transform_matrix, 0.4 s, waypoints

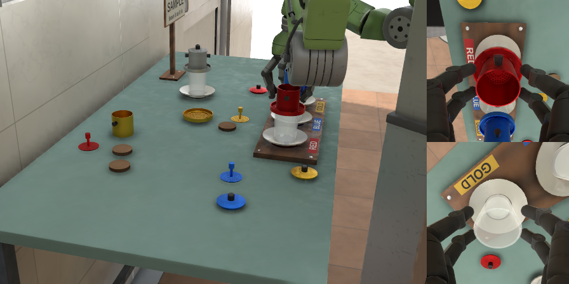R 395 -188 89, 0 0 -100, 0 100 0, 62, tips 19 -39 147, 18 39 146, -18 39 146, -18 -39 147. L 241 46 144, 0 0 -100, 84 54 0, 57, tips 19 36 146, 18 -36 146, -18 -37 146, -18 36 146. Base. Camera -510 994 557, 66 -62 -42, -68 -74 2
right matrix: -1.000 0.001 -0.001 0.395 0.001 1.000 -0.003 -0.188 0.001 -0.003 -1.000 0.089; gripper: 0.062; thumb: 0.019 -0.039 0.147; index: 0.018 0.039 0.146; middle: -0.018 0.039 0.146; ring: -0.018 -0.039 0.147
left matrix: -0.536 0.844 0.000 0.241 0.844 0.536 0.000 0.046 0.000 0.000 -1.000 0.144; gripper: 0.057; thumb: 0.019 0.036 0.146; index: 0.018 -0.036 0.146; middle: -0.018 -0.037 0.146; ring: -0.018 0.036 0.146
base: 0.000 0.000 0.000

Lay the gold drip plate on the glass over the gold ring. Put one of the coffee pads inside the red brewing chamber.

right matrix: -1.000 0.001 -0.001 0.399 0.001 1.000 -0.003 -0.182 0.001 -0.003 -1.000 0.117; gripper: 0.063; thumb: 0.019 -0.041 0.147; index: 0.018 0.040 0.146; middle: -0.018 0.040 0.147; ring: -0.018 -0.040 0.147
left matrix: -0.536 0.844 0.000 0.245 0.844 0.536 0.000 0.051 0.000 0.000 -1.000 0.175; middle: -0.018 -0.036 0.146; ring: -0.018 0.035 0.146
base: 0.000 0.000 -0.001
